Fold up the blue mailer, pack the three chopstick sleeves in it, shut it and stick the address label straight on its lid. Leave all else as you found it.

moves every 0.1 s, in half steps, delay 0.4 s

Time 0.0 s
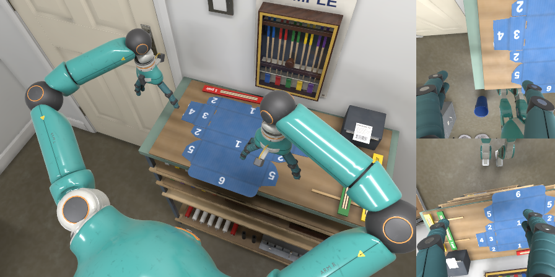C557 R518696352500600500414500550126t500425646i512574647m488574647e563652293 L434711428500600500586500449126t500575645i512426647m488426647e368664392

hold
R500492500e505508506 L500492500
R499476498502500499500e509514516 L499474498502500499500e499502506
R498458497e506506518 L499454498e499498506
R498446497502500499500e500498517 L497444500502500499500e502486503
R499442498502500499500e495490514 L499440498e507476500
R499454498502500499500e492484506 L499454498e506474498
R499468498e494484502 L499466498501500502500e505476496
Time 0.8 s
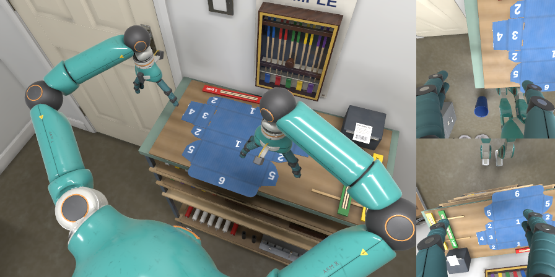C557 R517692352500600501414500550126t500425646i512574647m488574647e564653295 L434707428501600501586500449126t500575645i512426647m488426647e368664393

R500474500e493486500 L500472500e504478492
R500476500e491490502 L500476500e505482494
R501474502e487488500 L501476502e508480491
R504482505498500501500e485492496 L502486503497500500500e512480489
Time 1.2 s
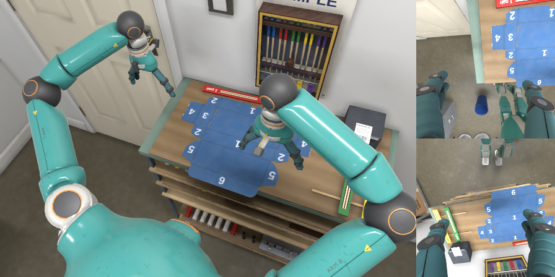C557 R517682351501600502414499550126t500425646i512574647m488574647e563651298 L433696427501600501586500449126t500575645i512426647m488426647e369660393

R505506506495500504500e489516506 L504510505496500501500e515500496
R504512505e496520508 L504514505497500502500e508510501
R502510503 L501512502
hold
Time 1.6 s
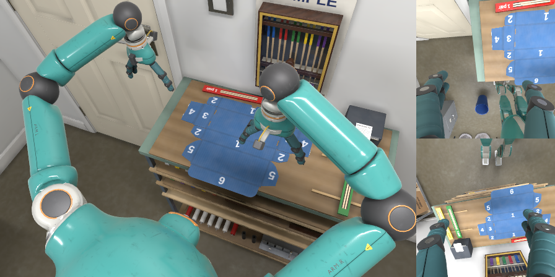C557 R517675351501600502413500550126t500425646i512574647m488574647e561648297 L433689428501600502586500449126t500575645i512426647m488426647e371655391

hold
hold
B508499505
B523498514
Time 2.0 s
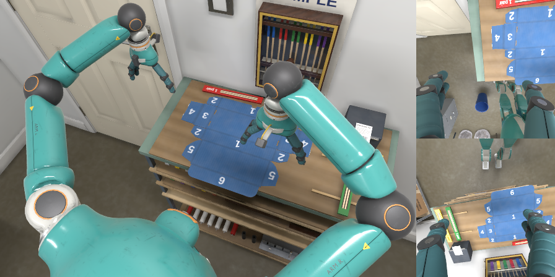C557 R518677352499600500414499550126t500425646i512574647m488574647e560651298 L434692428500600499586500449126t500575645i512426647m488426647e373655391

B538497524
B548497530
B549497531
B543497527
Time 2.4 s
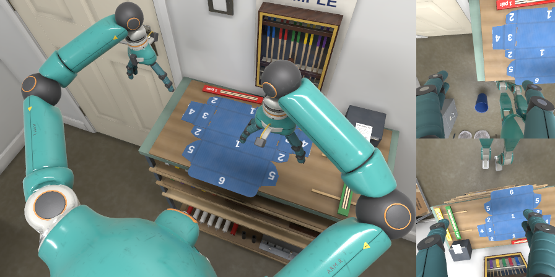C557 R517676354500600501413499549126t500425646i512574647m488574647e560650300 L433690429500600500587500450126t500575645i512426647m488426647e373655391

B530497519
B513499508
hold
hold
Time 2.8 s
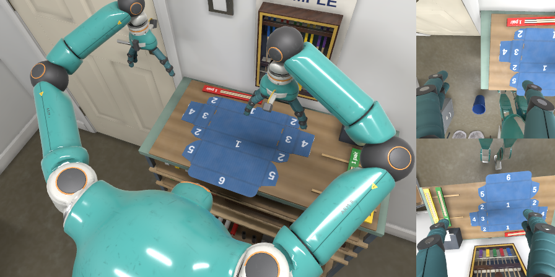C557 R522677376499600500410499543126t500425646i512574647m488574647e568650325 L432692444500600500590500457126t500575645i512426647m488426647e374655401

hold
hold
hold
hold
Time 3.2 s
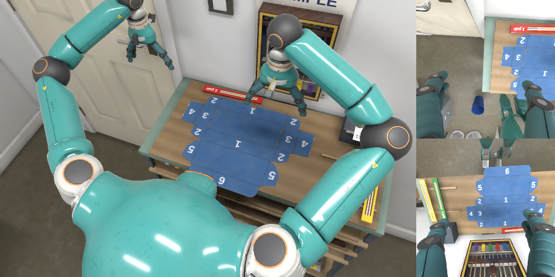C557 R523676385499600500408499539126t500425646i512574647m488574647e571650337 L430691450500600500592500460126t500575645i512426647m488426647e374655406

hold
hold
hold
hold
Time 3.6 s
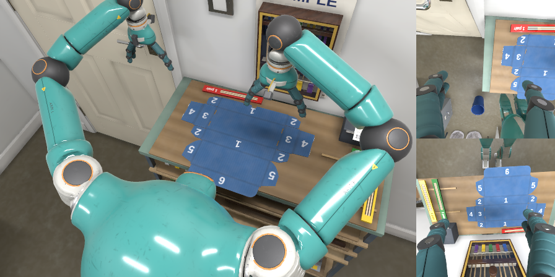C557 R523677385499600500408499539126t500425646i512574647m488574647e571650336 L430691450500600500592500460126t500575645i512426647m488426647e374655405

hold
hold
hold
hold
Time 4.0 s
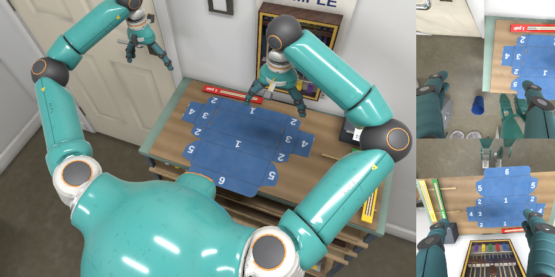C557 R523676384499600500408499539126t500425646i512574647m488574647e571650336 L430691450500600500592500460126t500575645i512426647m488426647e374655405

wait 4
R506530505494528499500t500503500i500497500m500497500e503488490 L538518487e515492504
R512562513489556498500t500512500i500489500m500489500e507478482 L575536474e534498512
R519574516487566500500i500488500m500488500e504480485 L592544469e546510518
R519572516487566500500t500510499i500489499m500489499e504500495 L590544470
R516568515487566500500t500507499i500490499m500490499e504516502 L589540472
R515572514487566500500t500506500i500489500m500489500 L589544469
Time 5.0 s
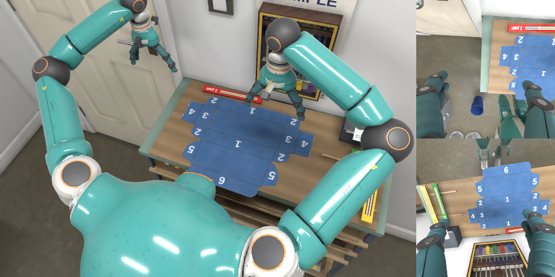C557 R523681385500600497415501552126t500427646i512572647m488572647e571649335 L435693448500600500592500460126t500575645i512426647m488426647e375654406

R517572512487566500500t500506500i500488500m500488500 L589544469
R517572512487566500500t500506500i500487497m500487497 L589540472
R517572512487568500500t500508500i500488493m500488493 L589542472
R517572512489566498500t500508500i500487487m500487487 L590544470
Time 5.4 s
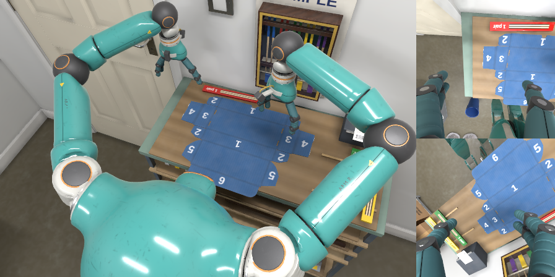C557 R527697388496599488451509586099t500441645i512556646m488556646e572648334 L455703441500600500592500460126t500575645i512426647m488426647e387657410

R517578512489564498500t500509499i500489487m500489487e505532504 L587546470
R515586514489560498500t500509495i500496493m500496493e504544505 L583550471
R510596510492542499500t500509491i500497496m500497496 L574560475
R505596504497522500500t500510488 L560572480
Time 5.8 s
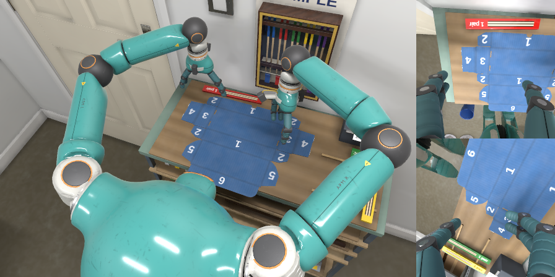C557 R530712391489598481499519598075t500448646i512540642m488540642e573656336 L475713434500600500592500460126t500575645i512426647m488426647e402662412

R503562500500508500500t500511491i500499499m500499499 L536590488
R500520500t500511499i500494498m500494498 L514592495
Rt500499501i500499500m500499500 L502558499
Rt500499496
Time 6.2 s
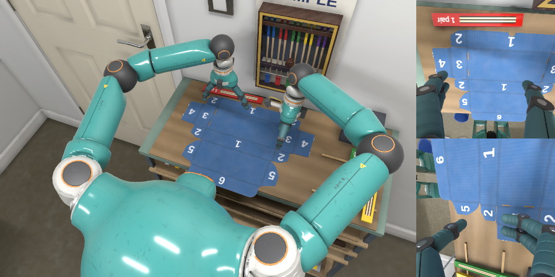C557 R533732394482596479535526590054t500460639i512532632m488532632e573666337 L492725428500600500592500460126t500575645i512426647m488426647e418668411

Rt500499497i500499500m500499500 L500500500
Rt500506497i500495498m500495498
Rt500500498i500501500m500501500
L498500501
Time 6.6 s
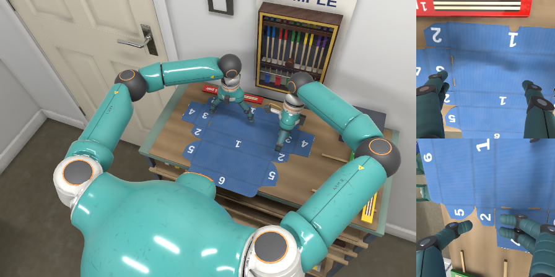C557 R533737394482596480537526589043t500468634i512529630m488529630e574670337 L495740427500600500592500460126t500575645i512426647m488426647e422677410

Ri500504501m500504501
Rt500499500
L500504500
L498524501
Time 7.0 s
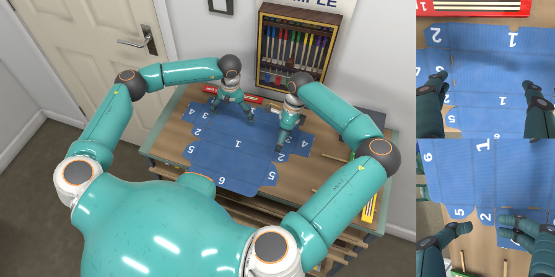C557 R533737394482596480536526590040t500470630i512527630m488527630e574670337 L495740427500600500592500460126t500575645i512426647m488426647e422677410

L498546501
L498546501
L498534501
L500524500
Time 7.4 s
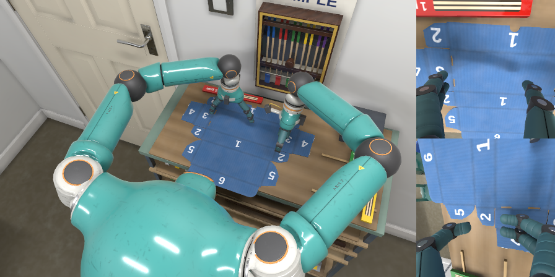C557 R533737393482596480536526590045t500468629i512530630m488530630e574670337 L495741427500600500592500460126t500575645i512426647m488426647e422677410

L498522497
R496502505 L491514482
R493508510 L481512462
R490508513 L477512449
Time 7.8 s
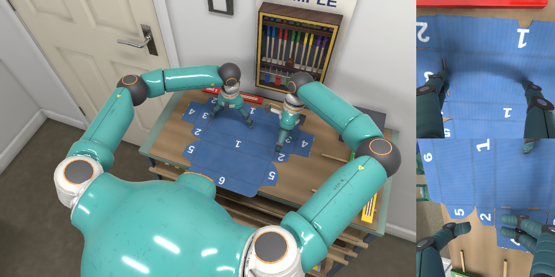C557 R533737394482596480536526590045t500468630i512530630m488530630e574670337 L495749428500600500592500460126t500575645i512426647m488426647e422681410

R490506513 L476512448
R491504512 L475512449m500502501
R491504512 L475512449i500502501
R490504513 L475512449
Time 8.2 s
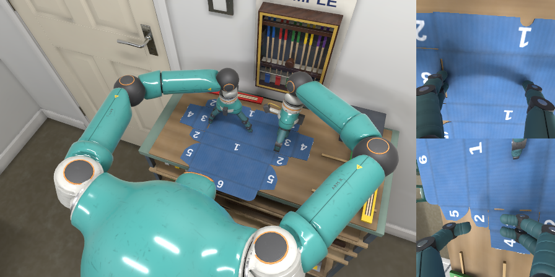C557 R533738394482596480536526590045t500468630i512530630m488530630e573671338 L493750424500600501592500460126t500576645i512425646m488425646e420682410

R490504513 L476512448t500499501
R491506512 L475512446
R491506512 L475514446i500502501m500502501
R491506512 L475514449498502501500m500502501
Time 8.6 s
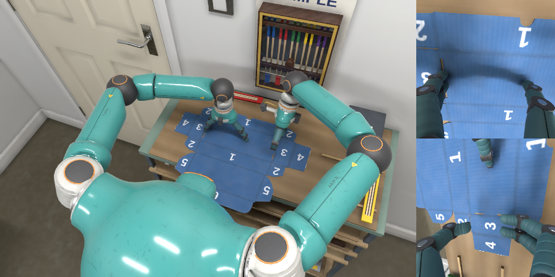C557 R530740397482596480536526590045t500468630i512530630m488530630e571672341 L489750413501600501592500460126t500576645i512425646m488425646e414682411

R491506512 L474514452t500498500
R491506512500498500500 L482514466
R491504512 Lm500503501
hold
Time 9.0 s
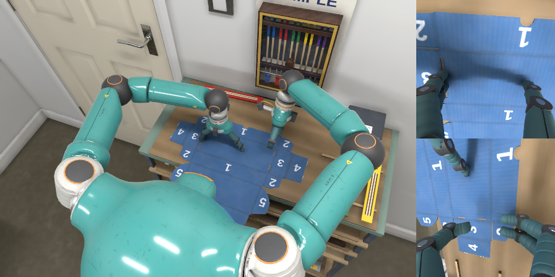C557 R528741400482596480536526589045t500468630i512530630m488530630e568673343 L484750403501600501592500460126t500576646i512426647m488425646e410682412

Li500503501
hold
R500500500 Lt500497502
hold
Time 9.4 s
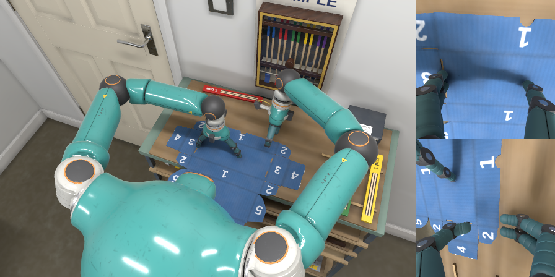C557 R526742402482596479536526590045t500468630i512530630m488530630e566675346 L482750398501600501591500459126t500576645i512425647m488425646e409682412

hold
Lm500504502
hold
R501502502 L495508494t500497501
R501512502496500501500 L487486480i500503501
R503522500491502504500 L481462462t500497501
R503524500489502506500 L472464441t500499500i500501500m500501500e490476503
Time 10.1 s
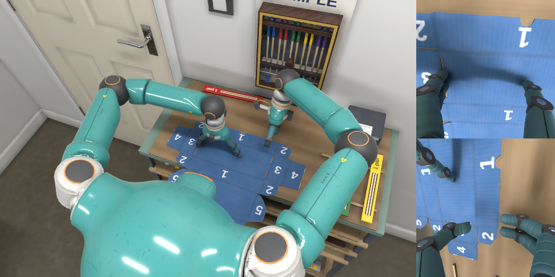C557 R526742402482596480536526590045t500468630i512530630m488530630e565675346 L482750398501600501591500459126t500576645i512426646m488425646e409682412

R504524499491500504500 L463486423t500501499i500498499m500498499e490488500
R502518499494500502500 L460502415t500502499
L460504415
L458504414498502501500i500499500
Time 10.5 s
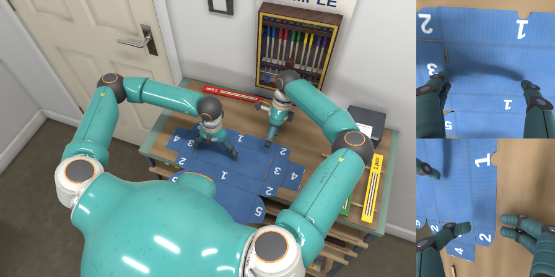C557 R526745402480595476536529589045t500468630i512530630m488530630e564677347 L480746394500600500591500459126t500573646i512428647m488428648e407681412

L460504415
L464510422
L470518435
L481528462
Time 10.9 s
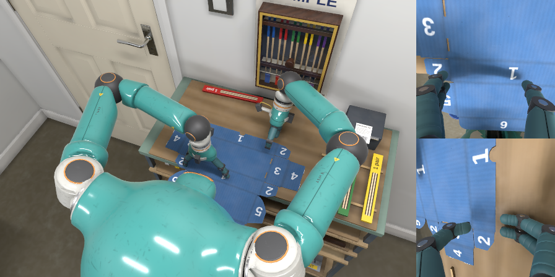C557 R527748402478594472535534587045t500468630i512530630m488530630e562679348 L470745374500600500591500459126t500575645i512426646m488427647e406680412

R500502500 L494536485
L500538497
R499502498 L501534502
R494500485 L501522502
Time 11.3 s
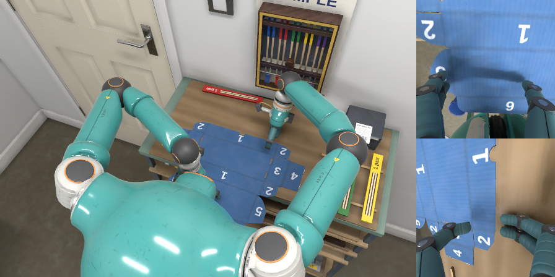C557 R527748402479594472536534587045t500468630i512530630m488530630e562679348 L463747358500600500591500458126t500575645i512426647m488427647e410685412

R489500471
R486502468
R486502471e516492485
R490500480
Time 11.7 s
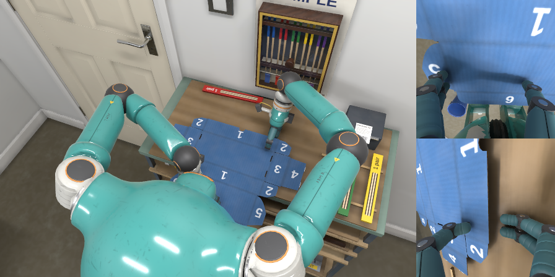C557 R526748402479594472536534587045t500468629i512530630m488530630e562679348 L463755357500600500591500459126t500575645i512426646m488427647e410690411

Li500501500
hold
hold
L498466501
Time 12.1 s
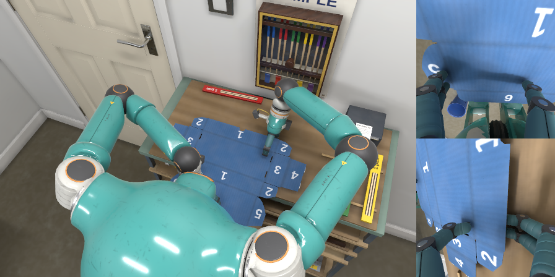C557 R523748395479594472536534587045t500468629i512530630m488530630e566678345 L463755357500600500591500459126t500575645i512425646m488427647e410691410

L503436508i500501501e504448509
L516438535
L529458563
L538476581
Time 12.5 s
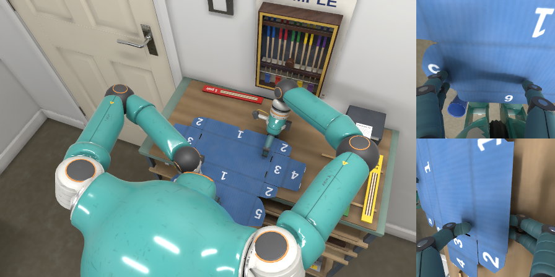C557 R523748395479594472536534587045t500468629i512530630m488530630e567678344 L463755357500600500591500459126t500575645i512426646m488427647e410691410

L542486591
L543490595
L541494592
L535512574
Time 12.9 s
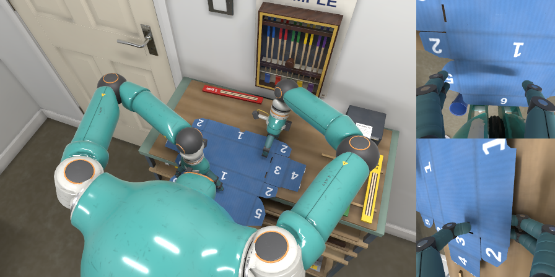C557 R523748395479594472536534587045t500468629i512530630m488530630e567678344 L466743365500600500591500459126t500575645i512426647m488427647e408681412

L527530553
L513538528
L503538508
L500538500
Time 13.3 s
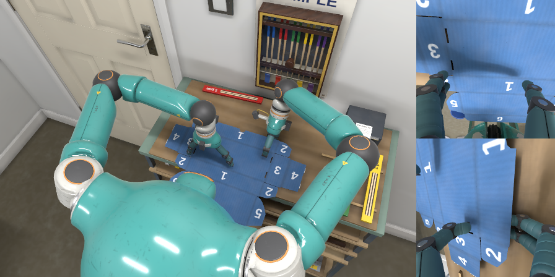C557 R523748395479594472536534587045t500468629i512530630m488530630e567678344 L476741387500600500591500459126t500575645i512426647m488427647e406677413

R499498498502500499500 L499536498
R494484489509500496500 L497528500i500501500
R489468478515502494500i500497498
R483466468512502496500m500498499
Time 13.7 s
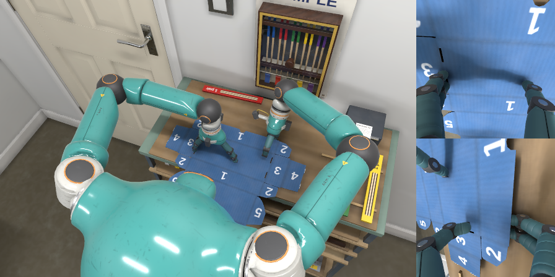C557 R523748395479594472536534587045t500468629i512531631m488530631e567678344 L479749392500600500591500458126t500575645i512426647m488427647e407681412

R481476462i500496498
R482490459i500495498m500497499 Li500502501
R481502457m500496499
R482516459i500495498 Li500503501
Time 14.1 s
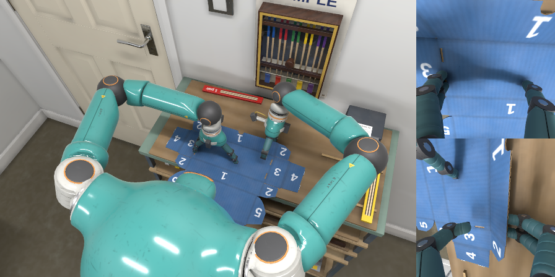C557 R522745391481596479537527589047t500468629i512533632m488532631e570675341 L479750392500600500591500458126t500575645i512425646m488425646e407683412

R486522468 Lt500500501
R500506500i500497499m500495498e500496503
R514486532i500501501m500494498
R523484551500500500500i500502501
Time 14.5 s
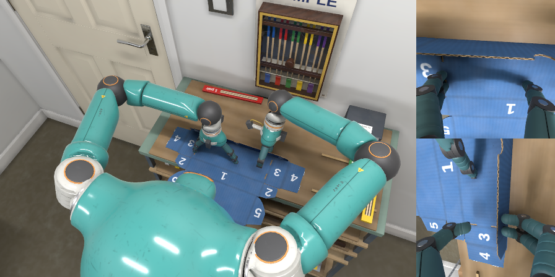C557 R518743383482596480537526589047t500468630i512532631m488533631e574673337 L479750392500600500591500458126t500575645i512425646m488425646e407683412

R527490557i500503502m500498500 Li500503502m500502501
R524482549m500500501
R520464537m500502501
R515448526 Li500504502
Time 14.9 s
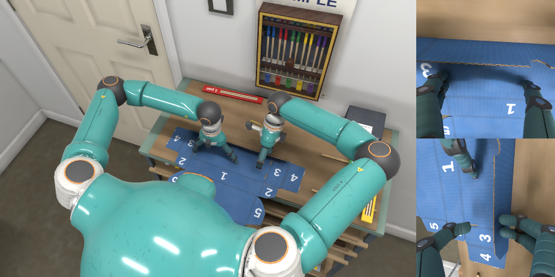C557 R518743384482596480537526589043t500468630i512528630m488529629e574673337 L479750392500600500591500458126t500575646i512425646m488426646e407683412

R512444519
R507464510 Lt500500499i500504501
hold
R501500502 Li500504501
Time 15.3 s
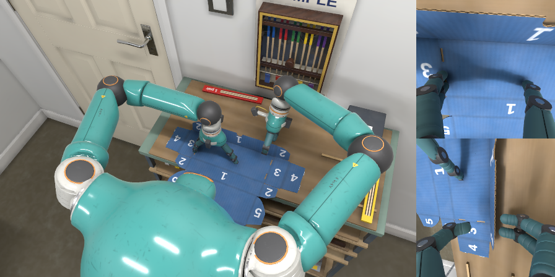C557 R523739393481596480537526589044t500468630i512531631m488529630e571671340 L479750392500600500591500458126t500575646i512425647m488426646e407683412

hold
Lm500502501
Lt500499501
hold
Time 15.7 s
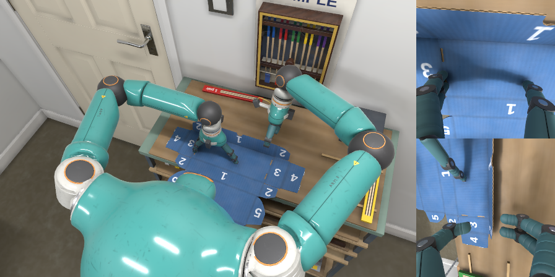C557 R524731395482596480537526589045t500468630i512531631m488530630e570668341 L479750392500600500591500458126t500576645i512426646m488426646e407683412

hold
Li500504502
Lt500498501
R501502504
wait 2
Lm500503501
Li500505501
Rm500501501
Rt500495506i500505505m500506506
